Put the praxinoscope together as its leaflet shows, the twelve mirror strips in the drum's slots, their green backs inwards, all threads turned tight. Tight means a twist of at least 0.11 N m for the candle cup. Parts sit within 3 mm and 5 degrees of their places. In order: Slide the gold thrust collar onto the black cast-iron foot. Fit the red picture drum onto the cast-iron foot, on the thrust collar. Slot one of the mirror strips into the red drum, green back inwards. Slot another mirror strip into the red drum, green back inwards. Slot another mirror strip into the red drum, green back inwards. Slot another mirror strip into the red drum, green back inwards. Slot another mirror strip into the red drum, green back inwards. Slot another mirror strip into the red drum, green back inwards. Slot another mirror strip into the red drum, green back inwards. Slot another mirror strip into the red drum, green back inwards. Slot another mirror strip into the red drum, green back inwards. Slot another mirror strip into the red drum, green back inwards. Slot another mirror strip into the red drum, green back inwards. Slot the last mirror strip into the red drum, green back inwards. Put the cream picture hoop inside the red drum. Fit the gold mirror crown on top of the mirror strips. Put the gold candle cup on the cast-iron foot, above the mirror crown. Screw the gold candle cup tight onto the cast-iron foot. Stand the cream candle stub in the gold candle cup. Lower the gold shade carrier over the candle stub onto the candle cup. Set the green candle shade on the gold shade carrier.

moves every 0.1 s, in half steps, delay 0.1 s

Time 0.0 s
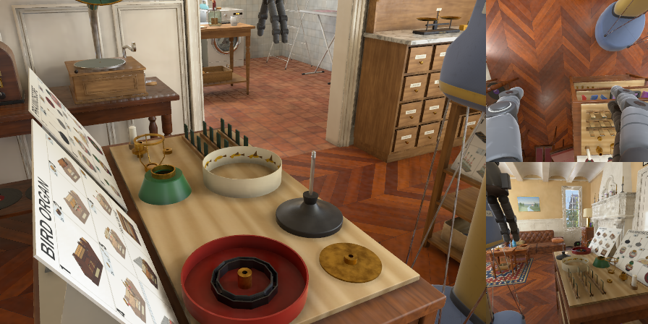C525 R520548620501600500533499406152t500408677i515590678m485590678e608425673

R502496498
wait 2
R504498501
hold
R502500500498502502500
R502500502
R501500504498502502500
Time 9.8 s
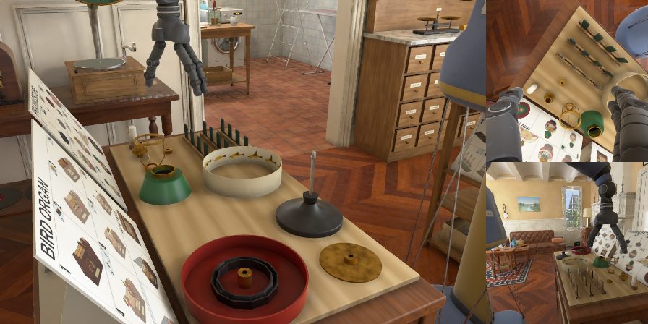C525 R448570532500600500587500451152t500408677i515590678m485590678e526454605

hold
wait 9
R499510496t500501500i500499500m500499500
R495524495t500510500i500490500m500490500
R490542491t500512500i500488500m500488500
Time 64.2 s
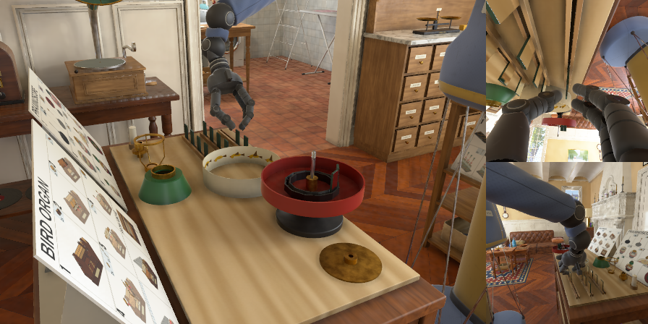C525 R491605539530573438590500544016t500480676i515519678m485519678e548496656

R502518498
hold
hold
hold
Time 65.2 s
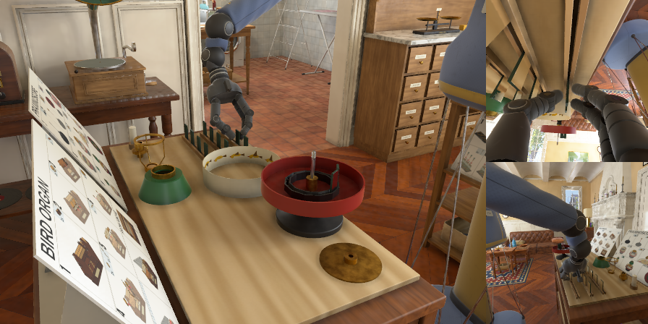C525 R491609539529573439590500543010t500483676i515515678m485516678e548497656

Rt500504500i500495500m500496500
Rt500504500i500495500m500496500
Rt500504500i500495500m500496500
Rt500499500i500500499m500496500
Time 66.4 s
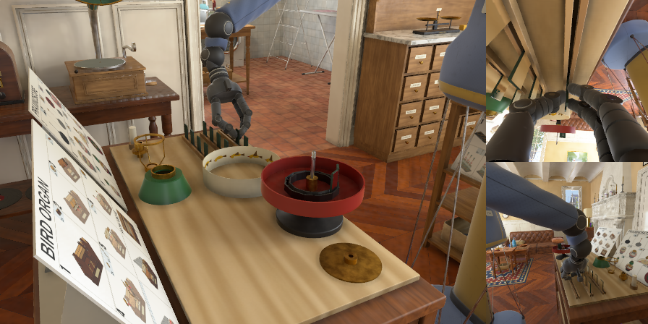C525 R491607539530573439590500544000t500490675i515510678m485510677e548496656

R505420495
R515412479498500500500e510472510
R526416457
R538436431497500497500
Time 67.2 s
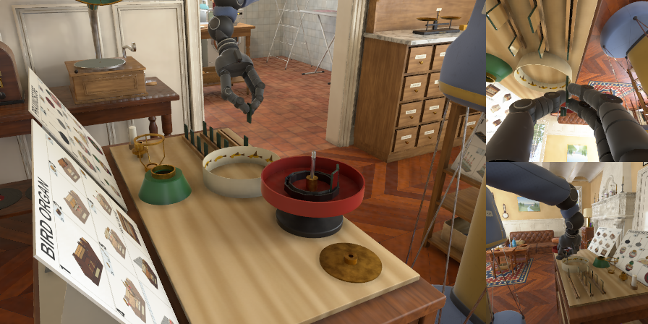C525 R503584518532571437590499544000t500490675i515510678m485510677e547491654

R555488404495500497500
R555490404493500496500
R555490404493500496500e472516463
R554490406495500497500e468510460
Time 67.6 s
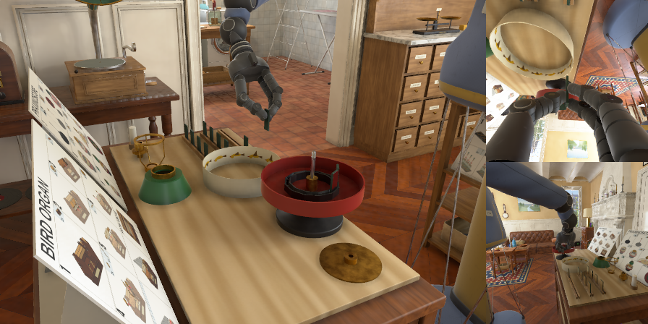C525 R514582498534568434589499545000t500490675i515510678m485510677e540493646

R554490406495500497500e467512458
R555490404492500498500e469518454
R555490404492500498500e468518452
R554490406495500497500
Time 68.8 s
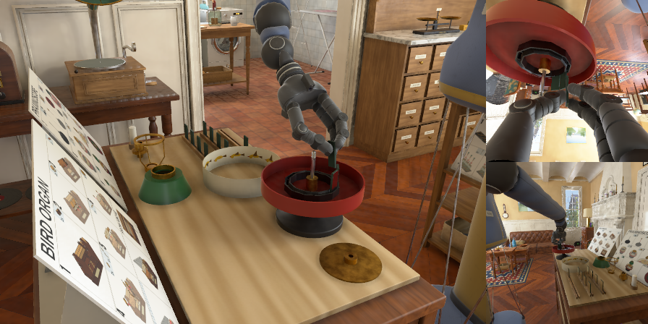C525 R542584446539559429589497546000t500490675i515510678m485510677e522504614

hold
hold
hold
hold
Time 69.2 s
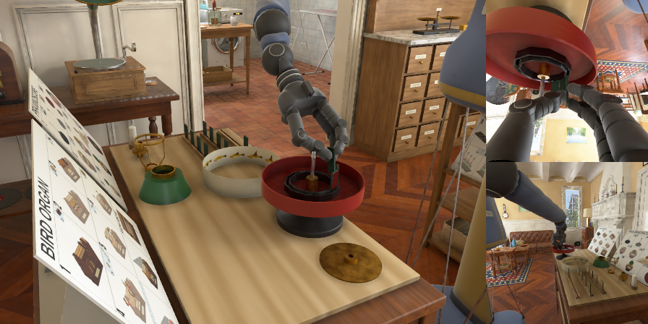C525 R542585446539559429589497546000t500490675i515510678m485510677e522504613

hold
R505504497500504498500
R507510495500506498500
R507512495500506498500
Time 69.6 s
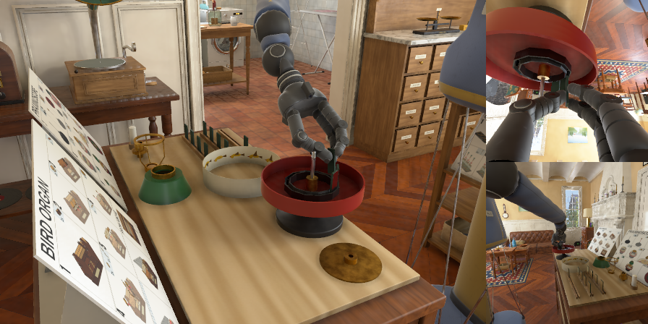C525 R543587446537559428590496543000t500490675i515510678m485510677e522506614

R505510495
R505510495
R503508497
R502504500
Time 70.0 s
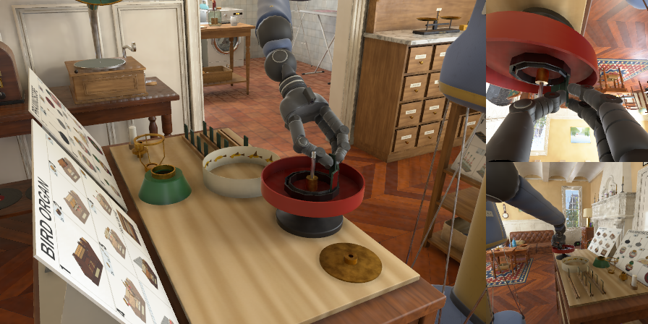C525 R543589445537559428590496543000t500490675i515510678m485510677e522507613

R501500504
R499498504502496500500t500526485m500478489
R500496502506492501500
R501496496513490505500
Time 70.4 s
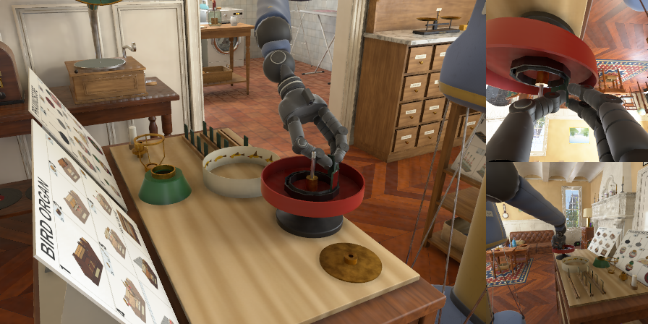C525 R543589446539560430589495545000t500490675i515510678m485510677e521506612

R504498491520492511500
R507500489522496511500
R509502490519498508500e486462454
R508504492511506507500e491478477
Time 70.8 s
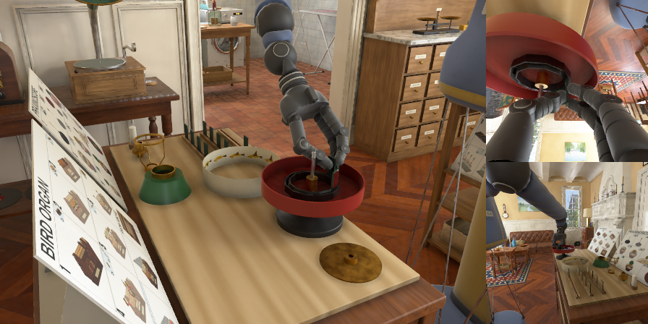C525 R543590445537571440588495548000t500490675i515510678m485510677e518498602

R506502491505514503500
R510502492502526500500
R511498486500536500500
R514496485500540502500
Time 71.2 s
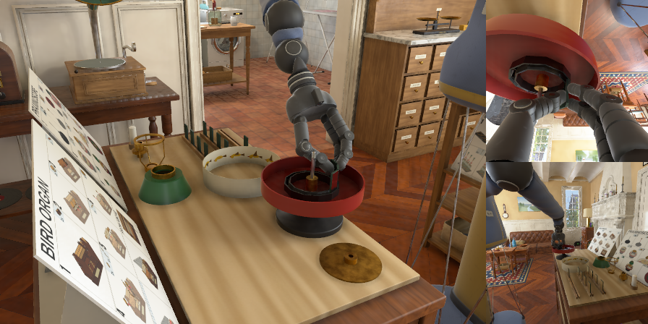C525 R544591443525573436595494531000t500490675i515510678m485510677e518499603

R512496482500542502500
R510500482500542500500
R508498481500540500500e495510487
R505498485500532502500e496506483
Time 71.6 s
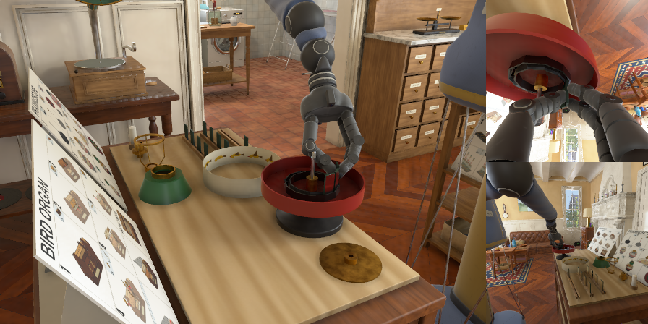C525 R545591439505573432600495501000t500490675i515510678m485510677e517502601

R507498489500524502500e497508485
R505498495500514500500e499504494
hold
R502496498
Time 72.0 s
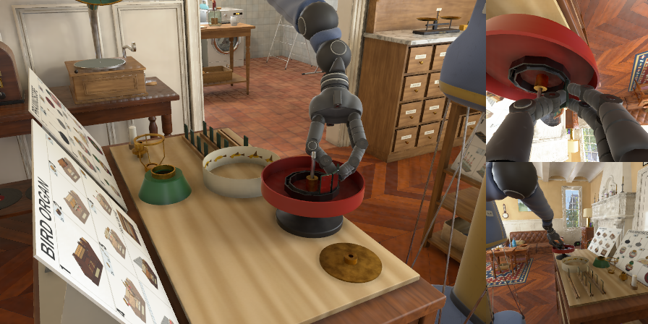C525 R546591438497573432599495490000t500490675i515510678m485510677e516502598

hold
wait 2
Rt500514494i500487495m500488495
Rt500499500i500499500m500499500
Rt500499500i500501500m500501500
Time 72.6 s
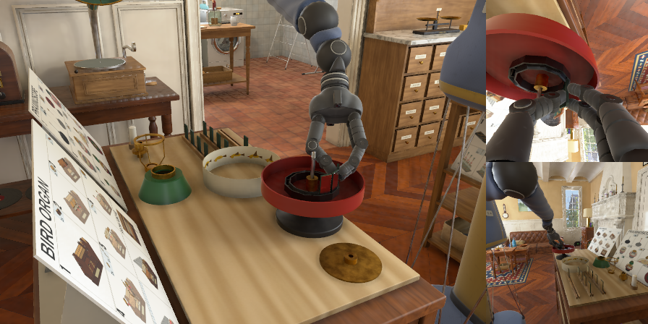C525 R546591438497573432599495490000t500489676i515510678m485510678e516503598

Rt500498500i500503500m500503500
Rt500497499i500504499m500504499
Rt500494500i500507500m500506500
Rt500494500i500506500m500506500
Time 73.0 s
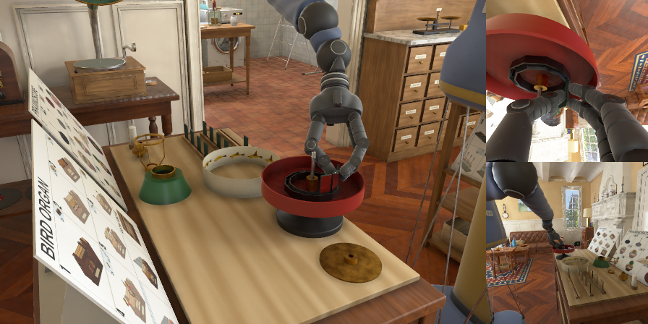C525 R546591438497573432599495490010t500483676i515516678m485516677e516503598

Rt500496501
Rt500498501
hold
R502490498t500499500
R502476498
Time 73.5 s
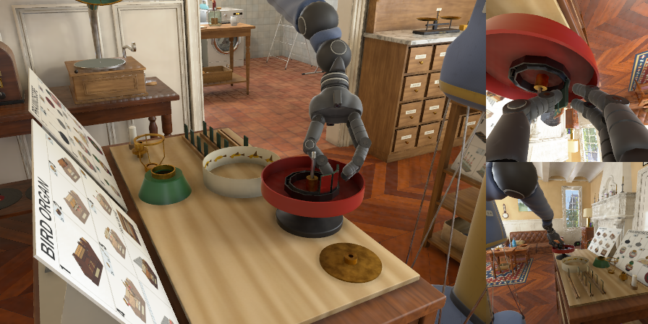C525 R546591438497573432599495490016t500480677i515519678m485519678e516502598

R499458506500498500500
R494440517500496500500
R480452543500492502500e518470564
R463484572500486502500e532488595
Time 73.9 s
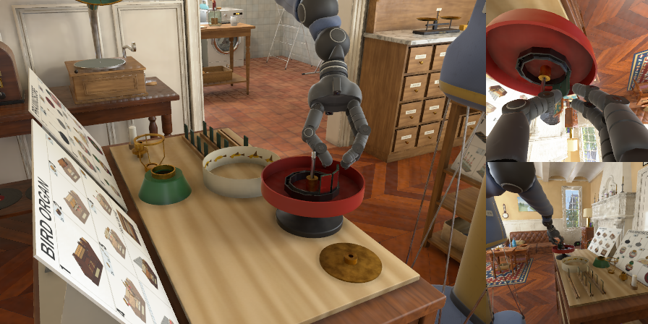C525 R544581441498573432600495492017t500479676i515519678m485519678e518496605

R453510592500484500500e544506614
R449518597500482500500e549512611
R448520595500482502500
R448518593500482502500e549506593
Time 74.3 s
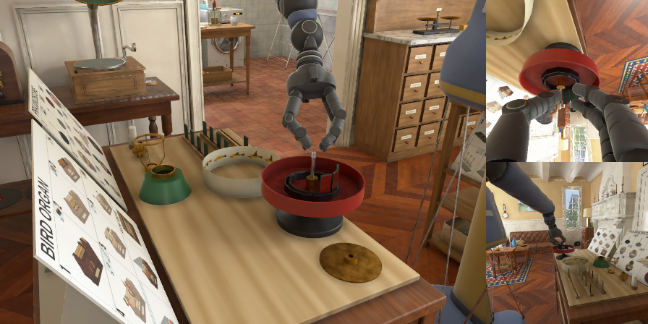C525 R534584460505573432600496504017t500479676i515519678m485519678e528497628

R450514593502482502500e545494580
R450518595502482502500e545500572
R450520595502482502500e543504563
R450518595500484500500e541498554
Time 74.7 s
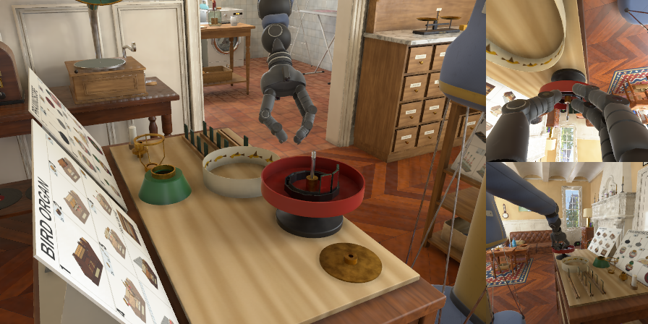C525 R522588481513573433598498517017t500479676i515519678m485519678e538497643

R450516595502484500500
R450516593502482502500
R450518593502482502500
R450518593502482502500e518490520
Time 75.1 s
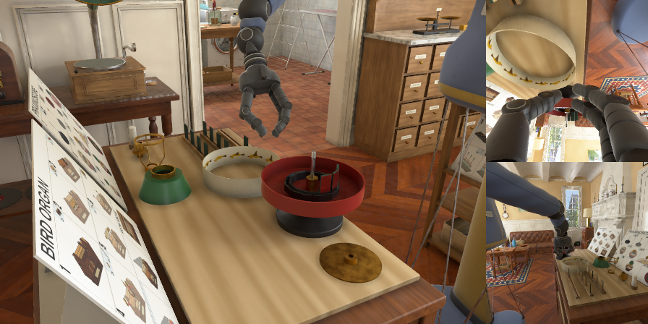C525 R510592505522573435595499531017t500479676i515519678m485519678e545497653

R450518593502482502500
R451520591502482502500
R461536573502486500500
R476554542502492500500
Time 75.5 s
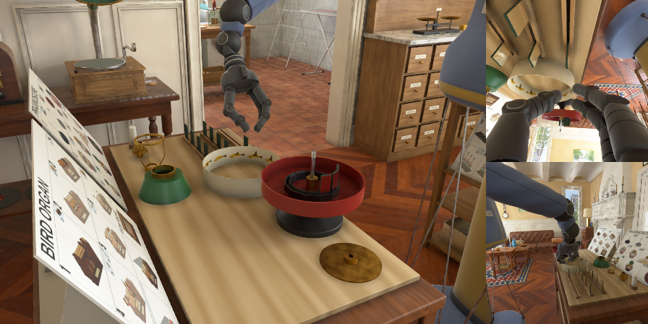C525 R500597523528573437591501542017t500479676i515519678m485519678e547495655

R493562515
R500548502e489514485
R502528498
R502510498
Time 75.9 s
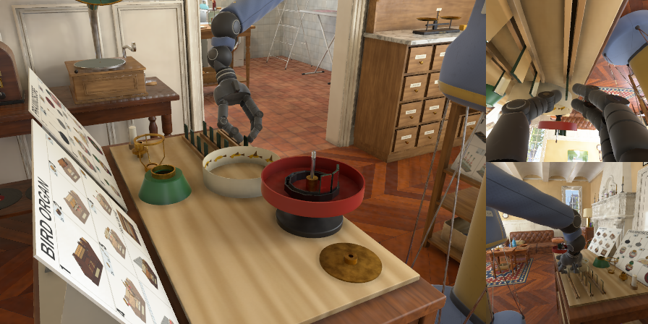C525 R498608526530573438590500544017t500479676i515519678m485519678e545498653

hold
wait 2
R502496498
hold
hold
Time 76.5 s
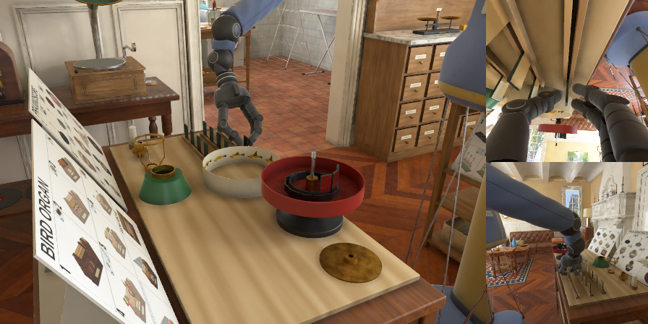C525 R498609526530573439590500544017t500479676i515519678m485519678e545498653

hold
Rt500504500i500495500m500496500
hold
Rt500504500i500495500
Rt500504500i500495500m500496500
Rt500504500i500495500m500496500
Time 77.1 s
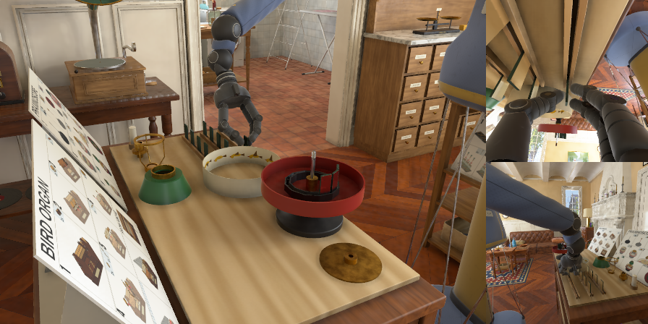C525 R498609526530573439590500544007t500484676i515513678m485515678e545498653

Rt500504500i500495500m500496500
Rt500504500i500495500m500496500
Rt500499500i500500499m500496500
Rt500505498i500495498m500497499
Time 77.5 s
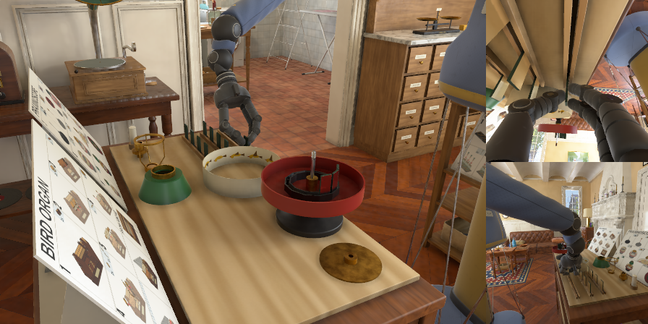C525 R498609526530573439590500544001t500487677i515510679m485511678e545498653

Rt500517492i500486494m500489495
Rt500528485i500478489m500482490
Rt500529483i500476487m500479489
R502490498i500475487m500479489
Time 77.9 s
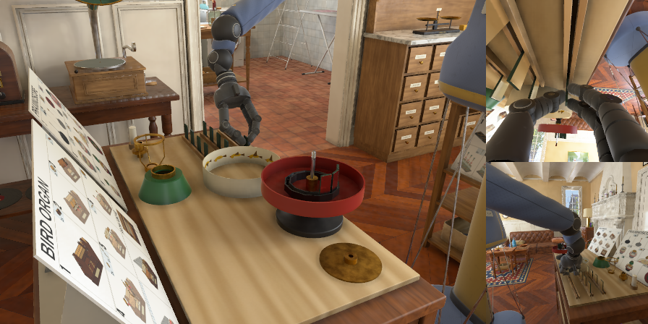C525 R498609526530573439590500544000t500489676i515509678m485509677e545498653

R502476498
R503456497
R506434491
R519430471498500500500
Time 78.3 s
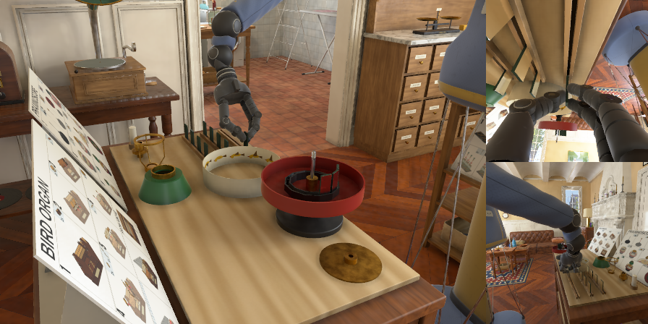C525 R498603526530573439590500544000t500489675i515509678m485509677e547496654

R536440440497498497500e490484490
R545454420497498497500
R549464411495498497500
R551470411493500496500
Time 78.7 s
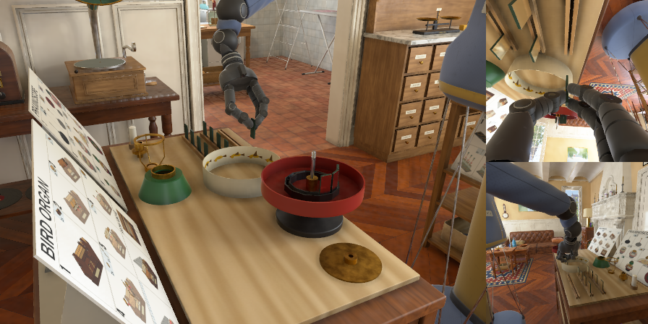C525 R505591513531572437590500544000t500489675i515509678m485509677e544494651

R553472411493500494500
R553470411e472504469
R553472410495500497500e474502461
R551472409493500496500e473506463
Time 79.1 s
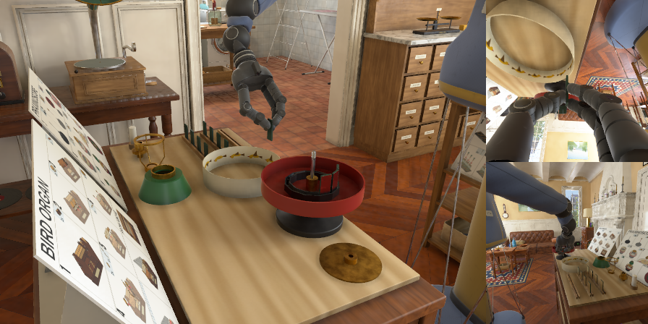C525 R516586494533569435590499544000t500489675i515509678m485509677e538495644

R551472409493500496500
R553472411493500496500
R553472411493500496500
R553472411495500497500e470510450
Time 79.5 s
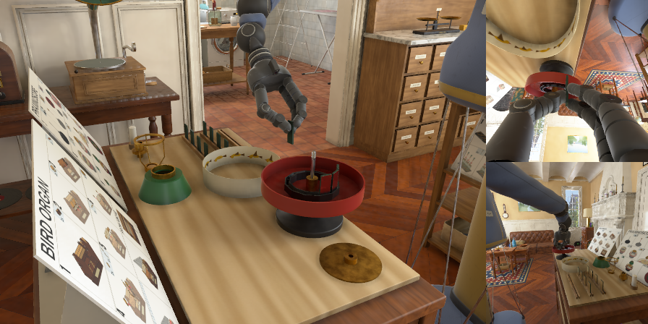C525 R527580474535565432589498545000t500489675i515509678m485509677e531497634

R551472409495500497500e467508445
R551476409493500496500e470508444
R550482413493500496500
R541502429
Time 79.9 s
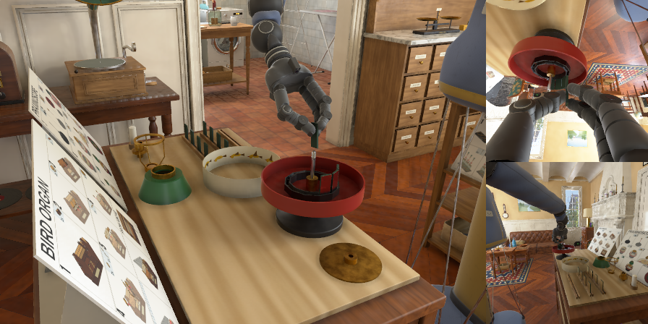C525 R538575455537561430589498545000t500489675i515509678m485509677e524498620

R529536455496500499500
R513550480
R505544495
R502526500
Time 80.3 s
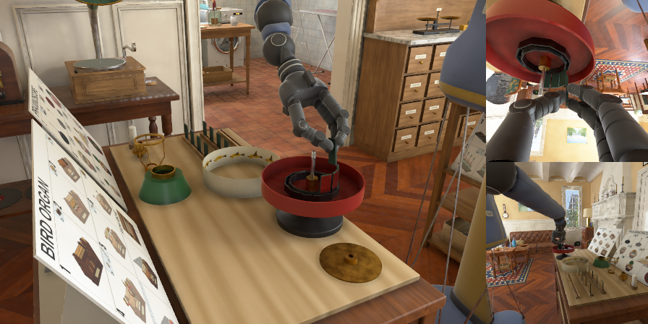C525 R542582446538559429589498546000t500489675i515509678m485509677e522505614

R502510498
hold
hold
hold
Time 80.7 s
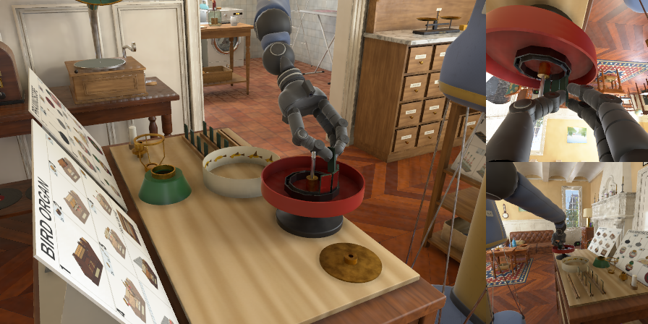C525 R543585446538559429589498545000t500489675i515509678m485509677e522506614

R502498500
hold
hold
hold
R507506497500504498500
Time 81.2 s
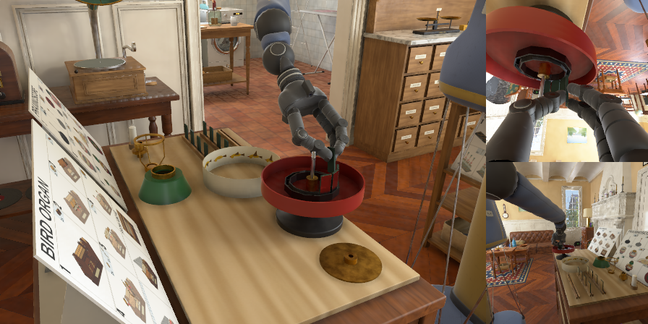C525 R543585446538559429589498545000t500489675i515509678m485509677e522506614

R507512497500508498500
R507514497
R505510495500504500500
R505508495
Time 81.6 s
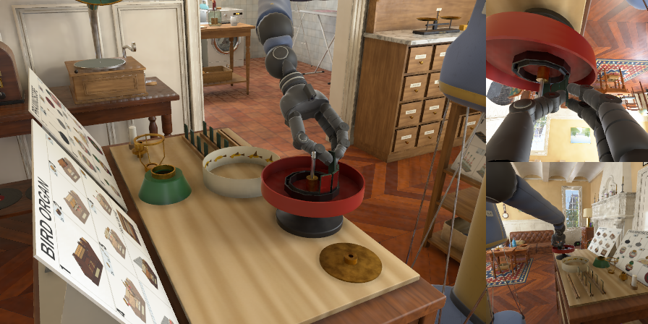C525 R543588446536559427591497542000t500489675i515509678m485509677e522509615

R505508497e500500500
R502504500
R501500504
R499498504502496500500
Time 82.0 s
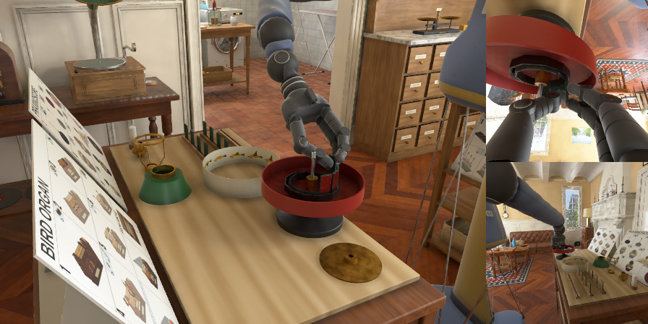C525 R543589446535559427591497541000t500489675i515509678m485509677e522508615

R500498502506490501500
R501496496513490505500
R504496491521492509500
R507500489522494511500
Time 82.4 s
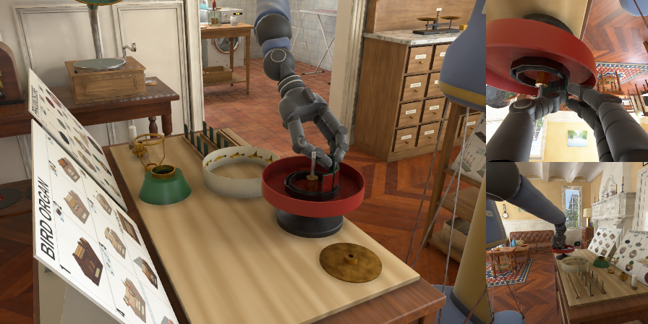C525 R543589446538564433589496546000t500489675i515509678m485509677e520503608

R507502489520498511500
R506502491513506507500
R508502492504514501500
R510502490500526500500
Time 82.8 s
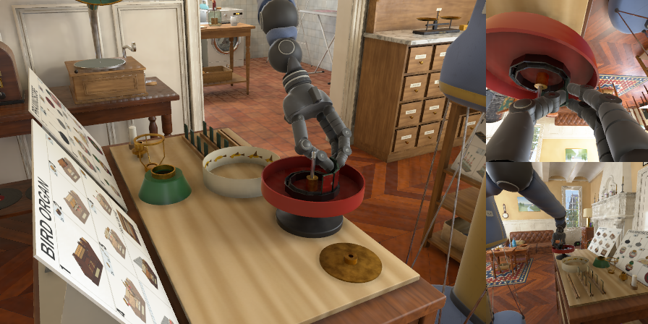C525 R544591445533573440590496544000t500489675i515509678m485509677e518499603

R511500488500536500500
R512498484500540502500e504514511
R513496480500542502500e500510502
R513496480500542500500t500527485m500478489e498512491
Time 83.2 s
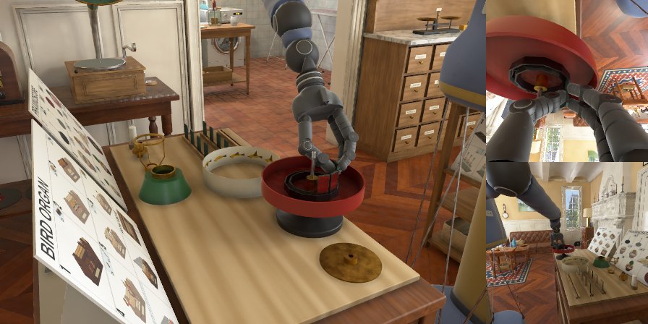C525 R545591442516573434598496520000t500489675i515509678m485509677e518502603

R510500484500538500500e497516487
R505498487500532502500e495510487
R507500489500524500500e495508487
R506496493500512500500
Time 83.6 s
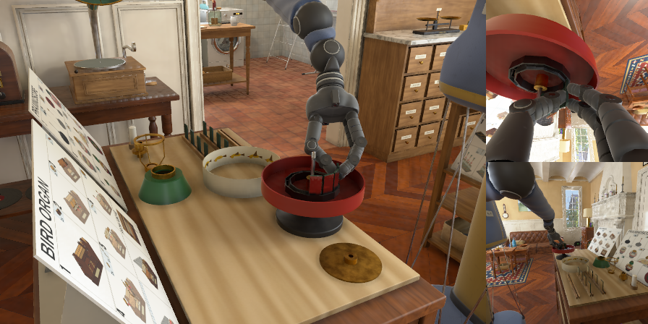C525 R546591438499573432600496493000t500489675i515509678m485509677e517504599

hold
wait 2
R502498498
hold
hold
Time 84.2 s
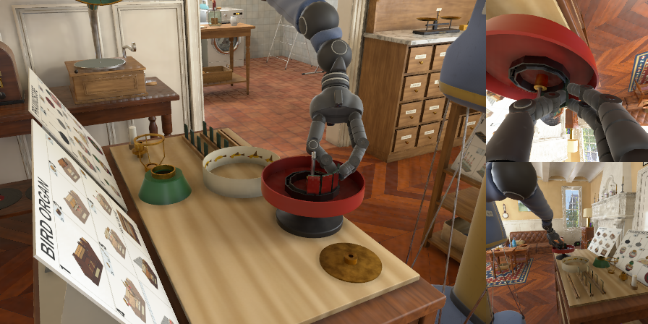C525 R546591438497573432599496490000t500489675i515509678m485509677e517504598

Rt500514494i500487495m500488495
Rt500501500i500499500m500499500
Rt500499500i500501500m500501500
Rt500498499i500502499m500502499
Rt500497499i500503499m500503499
Rt500493500i500508500m500507500
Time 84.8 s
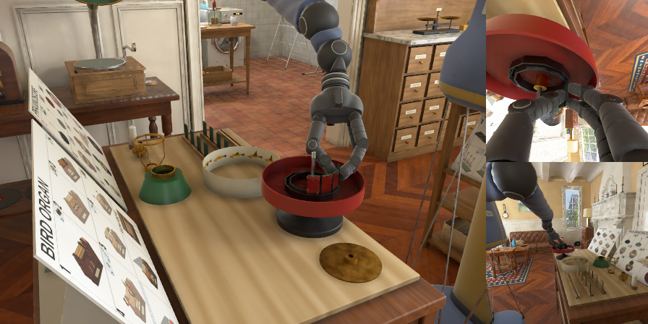C525 R546591438497573432599496490003t500486676i515512678m485512677e517504598

Rt500493501
Rt500496501
hold
hold
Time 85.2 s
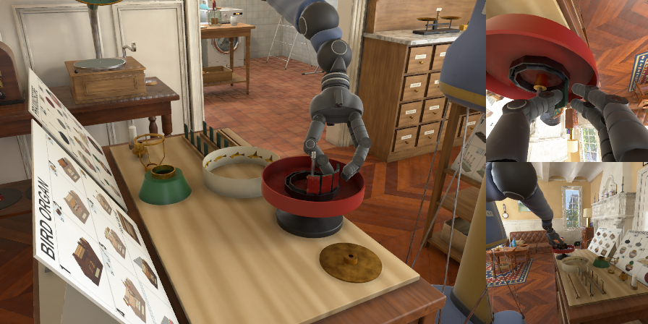C525 R546591438497573432599496490016t500480676i515519678m485518678e517504598

R502490498
R502476498
R499458504
R493440515
